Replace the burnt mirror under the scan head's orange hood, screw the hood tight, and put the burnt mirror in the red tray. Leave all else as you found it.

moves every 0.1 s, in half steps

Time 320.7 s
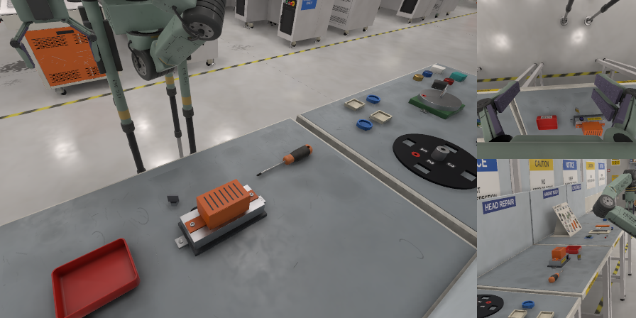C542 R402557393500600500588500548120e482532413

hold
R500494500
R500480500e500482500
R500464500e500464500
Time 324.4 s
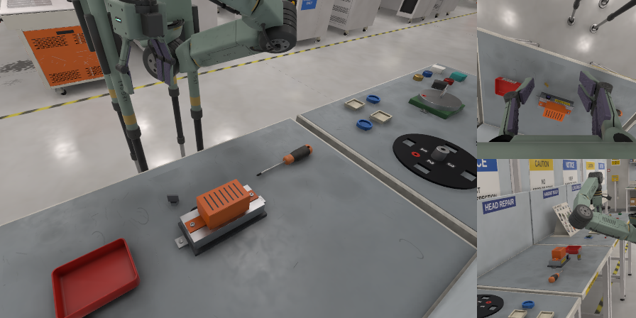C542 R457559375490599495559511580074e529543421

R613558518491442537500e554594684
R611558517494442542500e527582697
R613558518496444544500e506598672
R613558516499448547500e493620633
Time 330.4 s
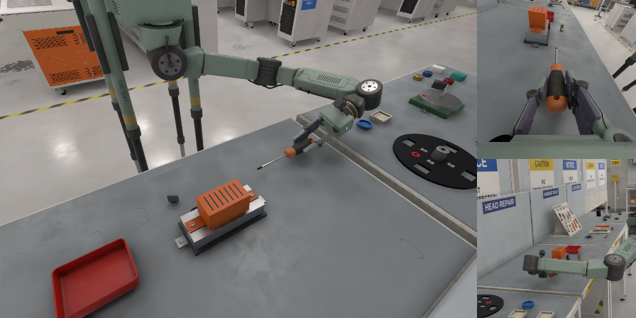C542 R553606388423546456446489584031e532589473

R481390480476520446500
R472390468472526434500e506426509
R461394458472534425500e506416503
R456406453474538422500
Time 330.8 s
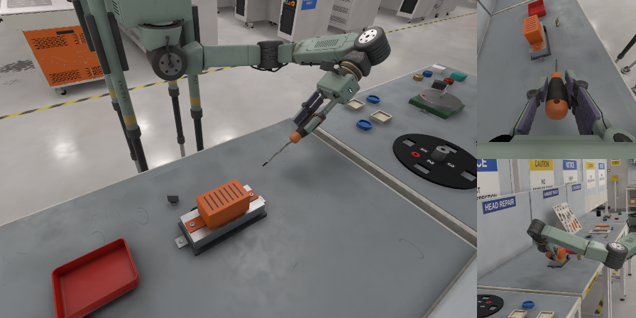C542 R548584383441569459466525591015e533575475

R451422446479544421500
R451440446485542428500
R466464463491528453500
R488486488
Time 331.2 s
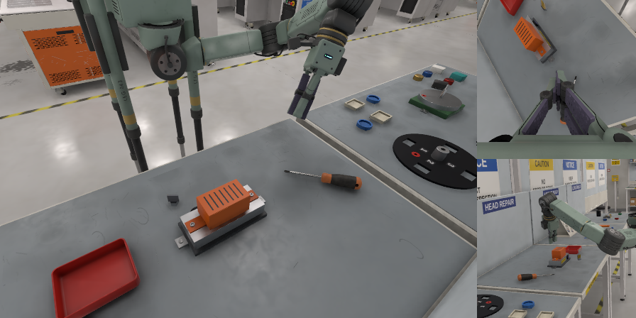C542 R538571373469587463508542591000e534561471

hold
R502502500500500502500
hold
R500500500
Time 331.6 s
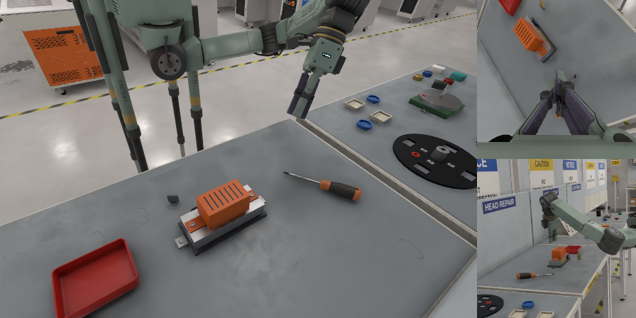C542 R538571373469587462509542590000e534562471

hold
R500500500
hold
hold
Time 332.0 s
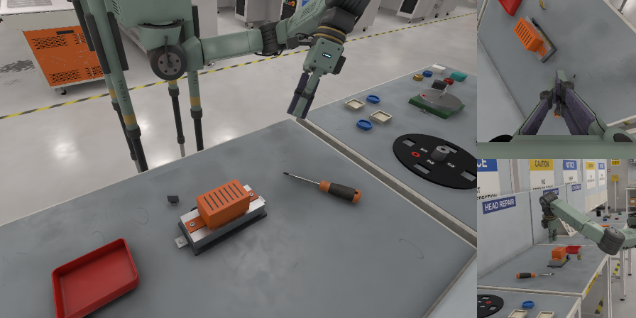C542 R538571373469587462509542590000e534562471

R505498497509482506540
R509498494520462514540
R519504487531444520540
R528514483536432523540
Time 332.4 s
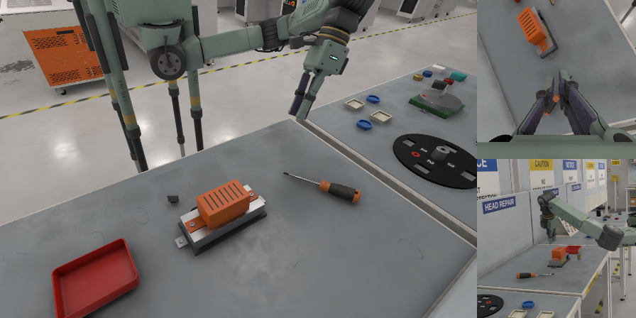C542 R540572371470589466484530594012e533557469

R534522480539424522538
R539528477539420522500
R541532475537422519500
R542536473537420517500
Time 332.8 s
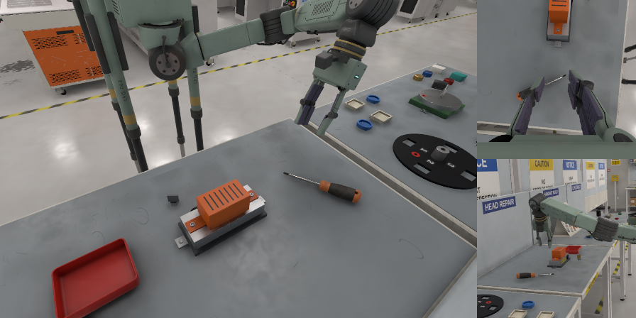C542 R548577367471592475434500575048e533549462

R542538473540420514500
R542540473539420511500
R544542474537418509500
R544544474535418509500
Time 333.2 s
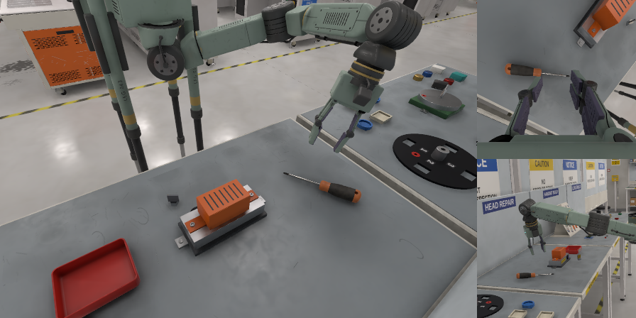C542 R557585361473595485406478525050e534544450

R544544474535416507500
R542546473536418505500
R539546475536418501500
R539548475537416499500
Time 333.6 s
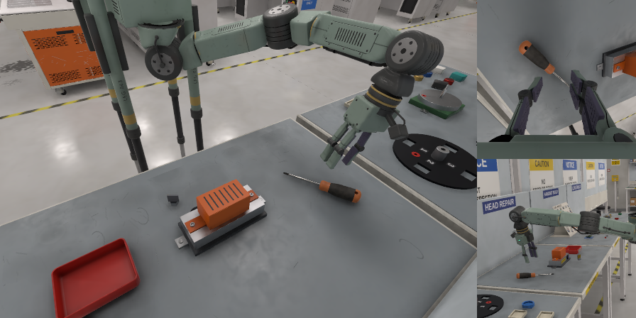C542 R566594356475597495411475462050e533544435

R535546478535418497500
R530544481531422496500
R521536488525434495500
R511526494519452496500
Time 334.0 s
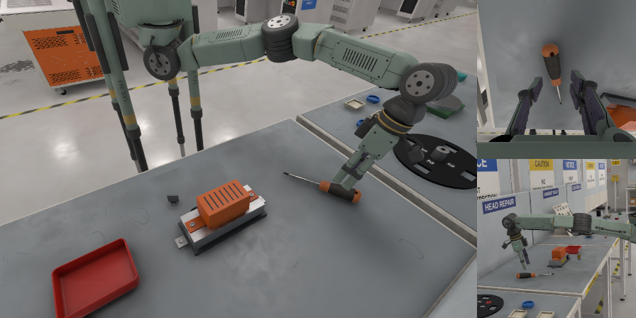C542 R572603352477597504444490418050e531548422

R505512497511474496500
R502504498
R502500500
hold
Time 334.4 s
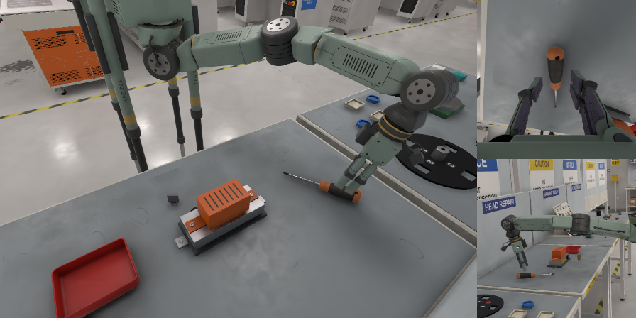C542 R573604352478597506454495411050e531548420

R500504500
R500518500
R500536500
R500544500
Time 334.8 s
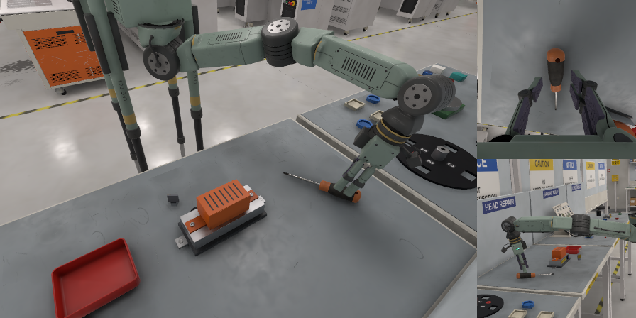C542 R573608352478597506454495411050e531550420

R500540500
R500532500
R500524500e502506498
R500514500e500500500
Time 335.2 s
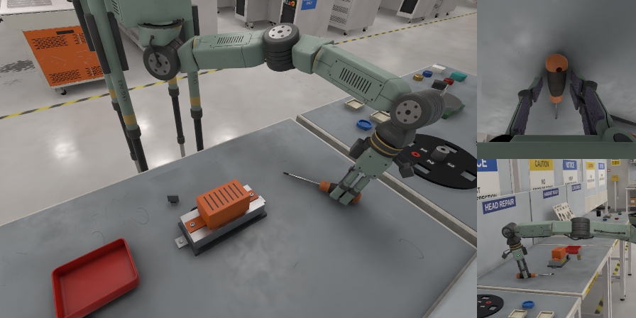C542 R573615352478597506454495411050e532553421

Re500498498
hold
R500498500500500500460
R500500500500500500460
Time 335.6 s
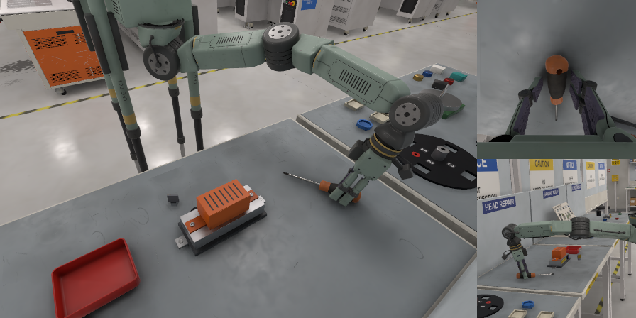C542 R573616352478597506454495412048e532552421

R500500500500500500460
R500500500500500500460
R500500500500500500463
hold
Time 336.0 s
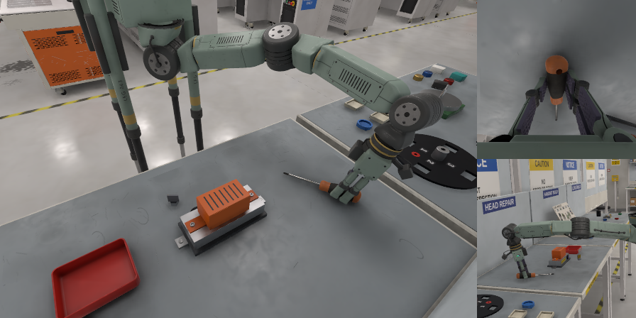C542 R573616352478597506454495412033e532552421

hold
hold
hold
hold
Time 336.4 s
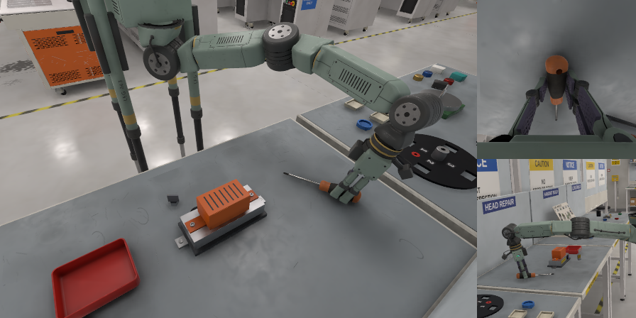C542 R573616352478597506454495412032e532552421

R500480500500502502500
R498460500497506504500
R488450498489522512500
R478454498482540521500
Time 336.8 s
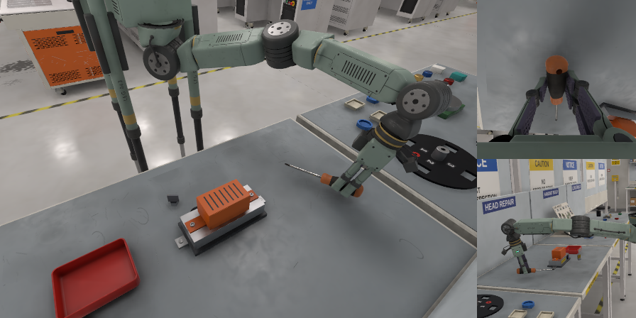C542 R571608352473596504445488417032e532551420

R461450492472558529500
R445442489465568532500
R431434489457572534500
R425432490450574535500
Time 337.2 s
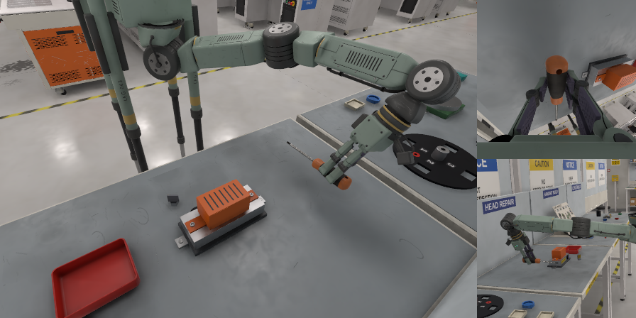C542 R559596350453588497420456459032e532552421

R421434487447570535500
R419436486443566532500
R419436486437562531500
R417436486433560530500
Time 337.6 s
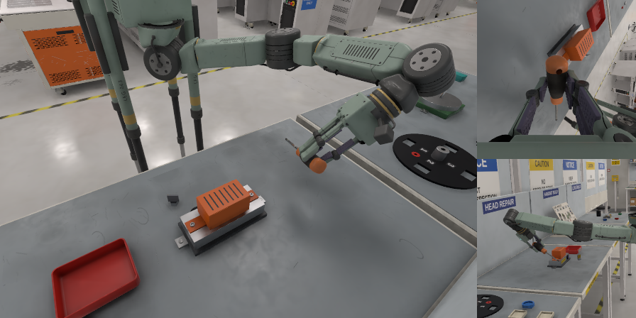C542 R543583347432573490427435520032e534555425

R419440486429556529500
R419442486426554526500
R421446487422550526500e507550516
R425452488422544526500
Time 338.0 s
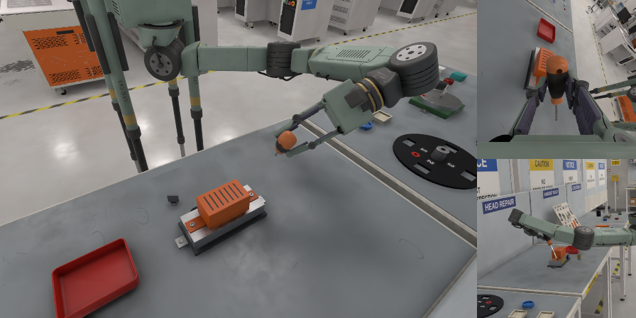C542 R527571344417553485455451574032e536563429

R429460486418538525500
R439470488418532523500
R455484491429526519500
R474496495449516513500
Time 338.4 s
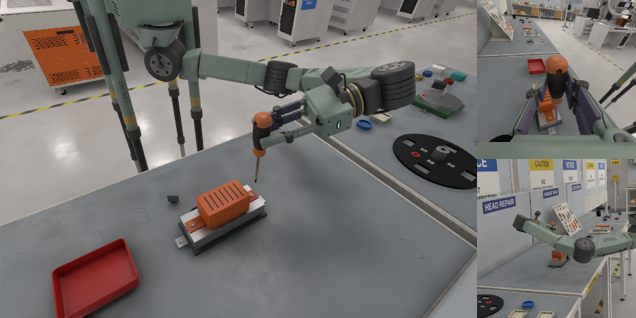C542 R516566342407531481478493597032e536578430

R488502498472508507500
R496502499
hold
hold
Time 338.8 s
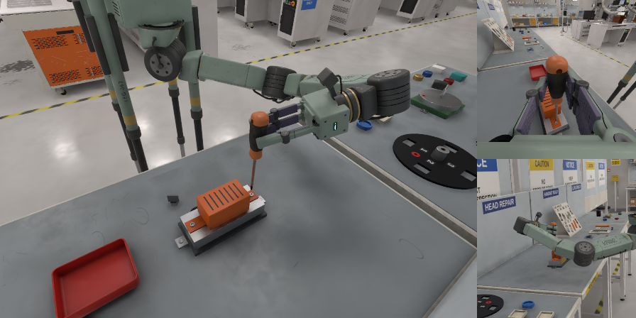C542 R515566342406528481480500598032e536582429

R502510500
R502520500
R502522500
R502516498
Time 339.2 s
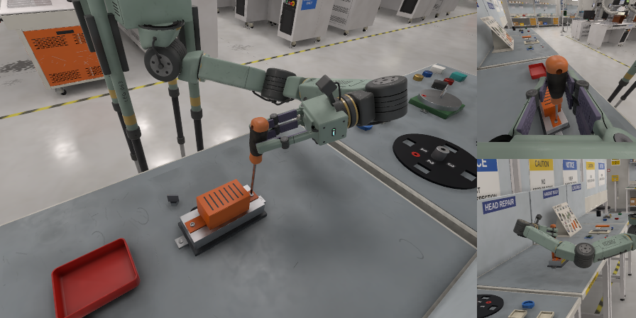C542 R515570342406528481480500598032e536584430

R502512500
R500510500500500498500
R500508500503500486500
R500506500508500471500
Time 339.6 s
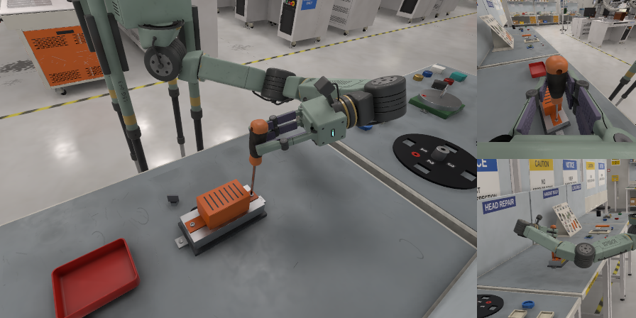C542 R515570342407532481480501598032e536584430

R500506500510500457500
R500506500513500452500e506422503
R500506500514500450500
R502506500514500448500
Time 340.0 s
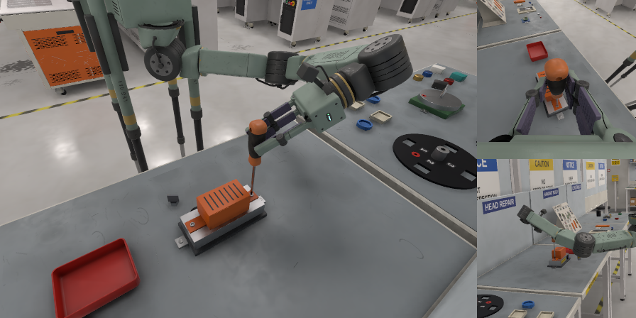C542 R514570342422560483480502598033e537571431

R502506500514500448500
R502506500514500448500e492416500
R500506500514500448500e487404506
R502508502514500450500
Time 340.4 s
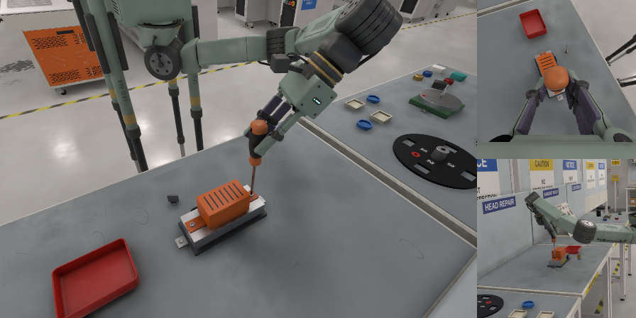C542 R514569341447584488480502598032e535555431

R500508502514500450500
R500508502516500450500
R500508500516500450500
R502508502514500450500
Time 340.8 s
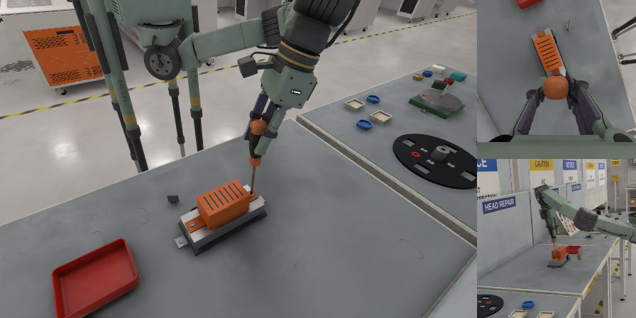C542 R513569341476597494480502598031e531542430

R502508502513500454500e477452479
R500508502512500458500e479462480
R498508500510500471500
R498508500
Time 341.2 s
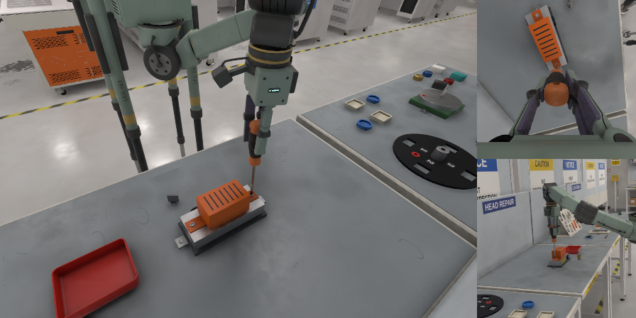C542 R512569341499600499480501598031e528534427

R500508500
hold
hold
R500508498502452498500
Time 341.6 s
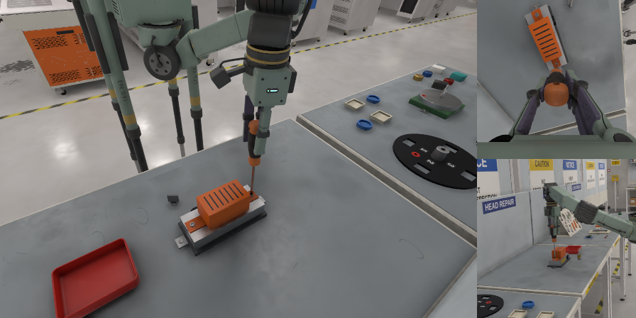C542 R512569341499600499479501598031e527534427

R501508496502406498500
R501506496502380498500e491480502
R503504496502378498500e494488501
R504504499500380500500e500502498
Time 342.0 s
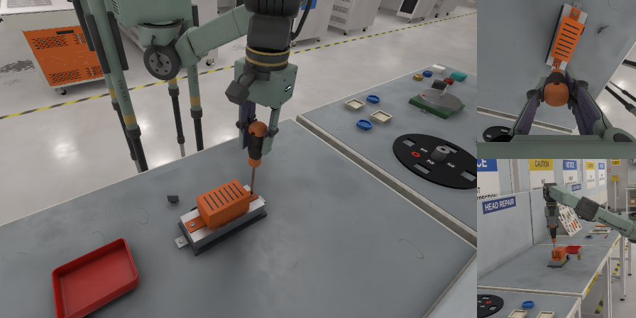C542 R512569340500600500414500551031e526530427

R506504499500378500500e500498502
R506504501500380500500e503504505
R504504501500380500500e500498502
R504504503500380498500e504508501
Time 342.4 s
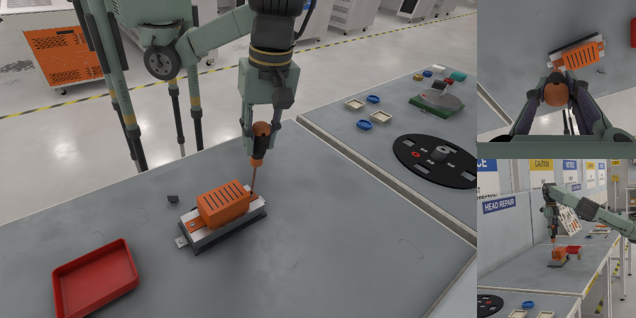C542 R513569341499600500405499470031e526530428

R504504503502378498500
R504504503502378498500e502504500
R501504504502378498500
R501504504500380498500e504506503
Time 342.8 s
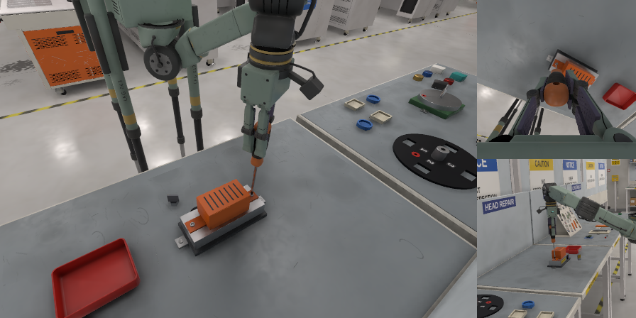C542 R514569341500600500459499409031e526530428

R501504504500378500500e501498504
R499504504502378500500e504508501
R500504502502378500500e498494502
R498504502502378498500e500502498
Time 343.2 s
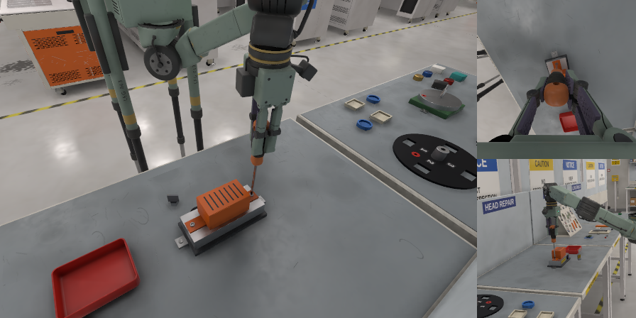C542 R513569342500600499542500409031e526530429

R498504502502386500500
R500504502500426500500e498494502
R500504500500468500500
hold
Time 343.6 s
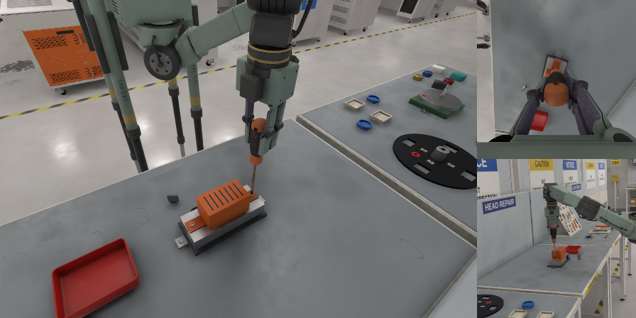C542 R513569342500600500577500436031e526529429

hold
R500496500
R500490500500508500500
R500488498500548500500
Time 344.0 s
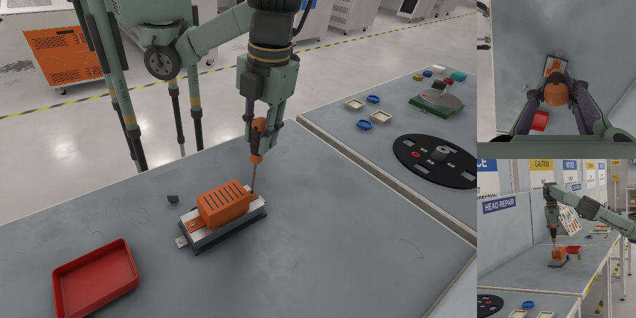C542 R513568342500600500573500432031e525529429

R500494498500594500500
R503500496500618500500
R503500496500622500500
R501500496500622500500
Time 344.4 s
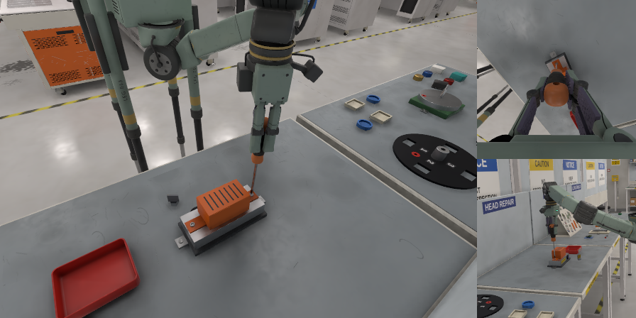C542 R513568341500600500501500400031e528534426

R498500498500624500500
R499500496500624500500e502510492
R498500498500624500500
R498498498500624500500e498496500
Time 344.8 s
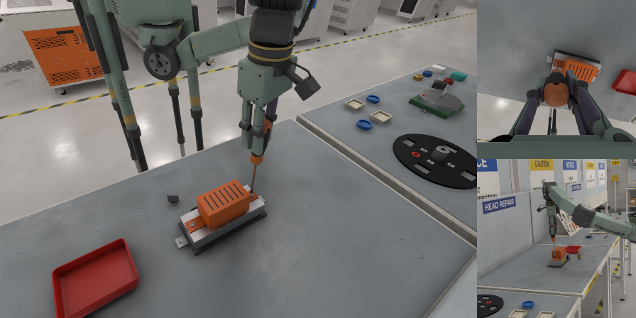C542 R513568341500600500424500435031e529538424

R498500498500624500500
R498498498500622500500e498494502
R496500499500622502500e500500500
R498498500500624500500e500498502
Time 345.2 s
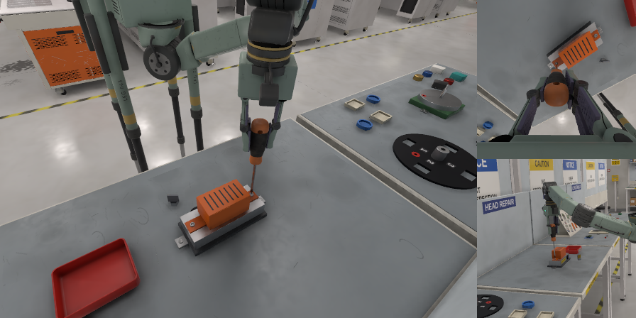C542 R513568340500600500401500516031e528538424

R498500500500624500500e500500502
R496500501500622500500
R495500503500622502500e499498504
R497500504500624502500
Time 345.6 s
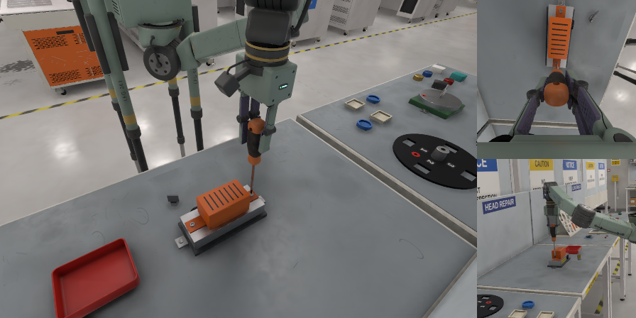C542 R512568341500600500448500585031e529539423

R499500504500624500500e499492506
R500500502500624500500
R500500502500624500500e499494504
R500502502500622500500e501500504
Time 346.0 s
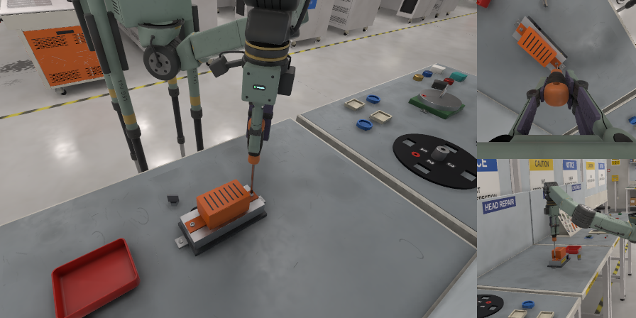C542 R512568341500600500532500595031e529539424

R501502504500614500500e499494506
R500508502500576500500e500496508
R500514500500524500500e498490510
R500510498500458500500e494480511
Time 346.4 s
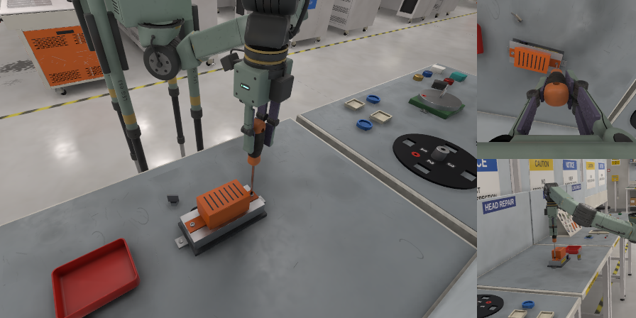C542 R512569342500600500566500575031e529537425

R500506498500408500500e493482507
R501506496500380500500
R501506496500372500500
R501506496500374500500
